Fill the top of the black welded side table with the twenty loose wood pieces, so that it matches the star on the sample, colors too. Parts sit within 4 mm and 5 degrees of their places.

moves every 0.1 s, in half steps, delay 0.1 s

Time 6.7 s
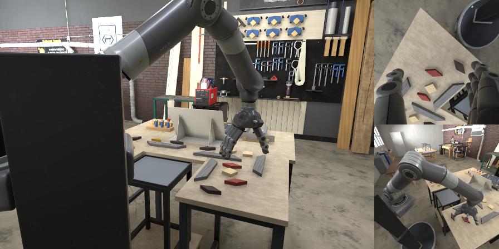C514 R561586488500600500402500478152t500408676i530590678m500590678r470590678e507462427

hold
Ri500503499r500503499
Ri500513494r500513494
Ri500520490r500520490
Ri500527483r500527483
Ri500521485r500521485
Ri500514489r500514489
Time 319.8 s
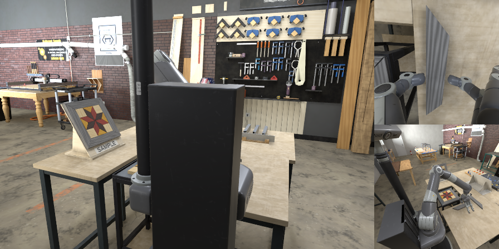C514 R530629550507600497592493463048t500463659i530625657m500535661r470625657e474503489

R499520496
R502510499
hold
hold
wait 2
R498500501501502502500t500504499m500495499
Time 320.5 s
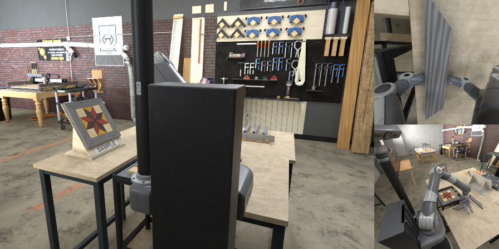C514 R530633548507600497592493463048t500463659i530625657m500535661r470625657e474505490

hold
hold
Rt500498500m500499499
R500498500t500501500i500498502m500496499r500496503
Ri500493506m500495498r500493506
R500496500i500491508r500493506
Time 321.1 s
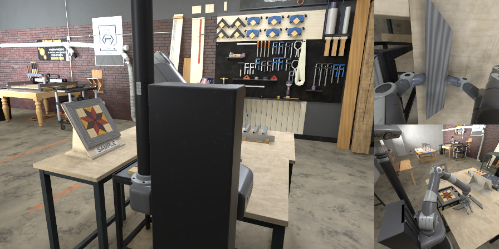C514 R529632548506600498592494462043t500465658i530624658m500531660r470622659e474504490

R499494498t500504499i500491507m500494499r500492506
R499492498i500492506r500492506
R500486500i500494504r500492506
R501476502t500504498i500494504m500494498r500492505
R500466500i500494504r500493504
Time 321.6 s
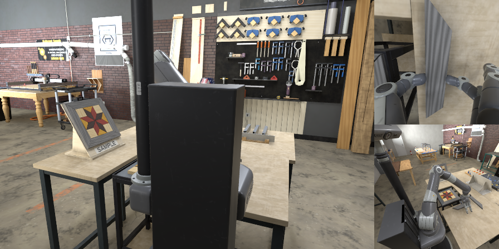C514 R529630548506600498592494462041t500466658i530611668m500530660r470611668e474503489

R500458500i500494503r500495503
R502460499r500494503
R502468499i500496502
R500478500i500495502e496494491
R498488501
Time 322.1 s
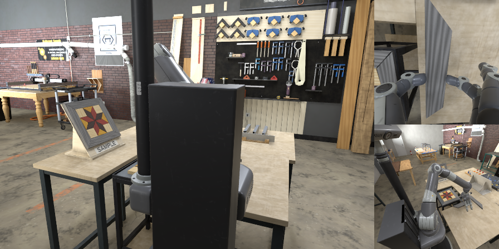C514 R529620548506600498592494462041t500466658i530604672m500530660r470601673e474497485

R500496500
hold
hold
R482498493500490500500
R462498486500478500500
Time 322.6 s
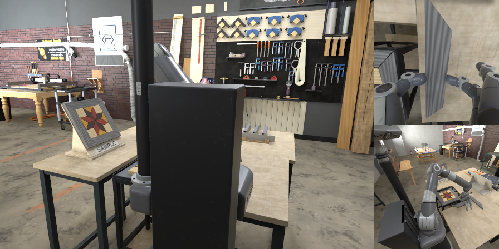C514 R529619548506600498593494463041t500466658i530600673m500530660r470601673e474497484

R439498479498466501500
R418500475500456503500t500504499i500502500
R407500470500450503500
R406498469498448501500r500501500
R406498469498450501500
